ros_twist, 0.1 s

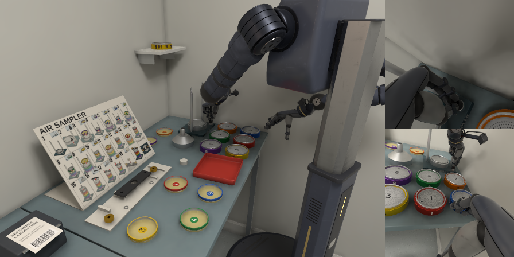R 212 -142 87, 12 37 -92, 99 -2 12, 96, tips 15 -12 123, 21 106 124, 4 106 125, -13 107 122, -28 104 102. L 605 -80 52, 8 0 -100, -99 12 -8, 1, tips 15 -38 124, 23 -53 125, 6 -54 125, -10 -43 56, -22 -41 51. Camera -404 827 572, 73 -56 -40, -61 -79 -1

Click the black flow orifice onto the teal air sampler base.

right_twist: {linear: {x: 0.000, y: 0.000, z: 0.000}, angular: {x: 0.00, y: 0.00, z: 0.00}}
right_gripper: {position: 0.096}
right_thumb: {thumb_x: 0.000, thumb_y: 0.000, thumb_z: 0.000}
right_index: {index_x: 0.000, index_y: 0.000, index_z: 0.000}
right_middle: {middle_x: 0.000, middle_y: 0.000, middle_z: 0.000}
right_ring: {ring_x: 0.000, ring_y: 0.000, ring_z: 0.000}
right_little: {little_x: 0.000, little_y: 0.000, little_z: 0.000}
left_twist: {linear: {x: 0.000, y: 0.000, z: 0.000}, angular: {x: 0.00, y: 0.00, z: 0.00}}
left_gripper: {position: 0.000}
left_thumb: {thumb_x: 0.000, thumb_y: -0.015, thumb_z: -0.005}
left_index: {index_x: 0.000, index_y: 0.010, index_z: -0.005}
left_middle: {middle_x: 0.001, middle_y: 0.015, middle_z: -0.006}
left_ring: {ring_x: 0.000, ring_y: 0.000, ring_z: 0.000}
left_little: {little_x: 0.000, little_y: 0.000, little_z: 0.000}
